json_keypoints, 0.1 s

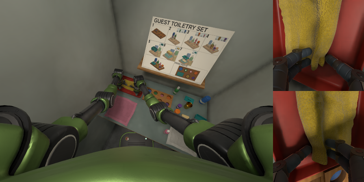R 601 -24 830, 35 -14 -93, 86 -35 38, 27, tips 0 -23 146, 12 22 147, -12 22 147. L 677 159 830, 35 -14 -92, -85 35 -38, 27, tips 0 23 145, 12 -21 147, -12 -22 147. Base. Head 0 60. Camera 102 1 1709, 49 0 -87, 0 -100 0
{"right": {"points": [559.2, -6.5, 941.0, 580.8, -15.5, 821.0, 621.2, -32.0, 838.7], "thumb": [0.0, -22.5, 145.8], "index": [11.5, 21.6, 146.7], "middle": [-11.5, 21.7, 146.7]}, "left": {"points": [634.7, 176.1, 941.4, 656.9, 167.2, 821.5, 696.9, 150.6, 839.3], "thumb": [0.0, 22.6, 145.4], "index": [11.5, -21.2, 146.9], "middle": [-11.5, -21.7, 146.7]}, "base": [0.0, 0.0, 0.000], "head": [0.002, 1.051]}

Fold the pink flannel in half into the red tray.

{"right": {"points": [559.3, -6.2, 941.9, 580.2, -14.8, 821.5, 621.9, -31.9, 839.9], "thumb": [0.0, -23.2, 145.7], "index": [11.5, 22.7, 146.6], "middle": [-11.5, 22.8, 146.7]}, "left": {"points": [635.3, 175.3, 942.1, 656.7, 166.7, 821.9, 698.2, 149.5, 840.3], "thumb": [0.0, 23.3, 145.3], "index": [11.5, -22.0, 146.8], "middle": [-11.5, -22.7, 146.7]}, "head": [0.004, 1.051]}
